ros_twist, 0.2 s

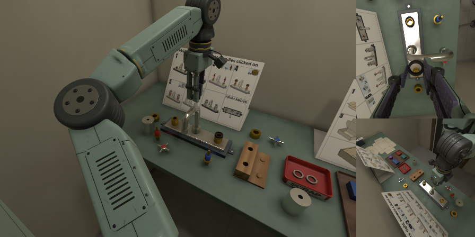R 693 251 220, 0 -1 -100, -99 12 0, 29. Base. Head 31 40. Camera 229 44 523, 66 40 -64, 52 -86 0

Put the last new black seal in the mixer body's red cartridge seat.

twist: {linear: {x: 0.015, y: 0.187, z: -0.092}, angular: {x: 0.02, y: 0.01, z: -0.94}}
gripper: {position: 0.020}
cmd_vel: {linear: {x: 0.000, y: 0.000}, angular: {z: 0.00}}
head: {pan: 0.00, tilt: 0.00}
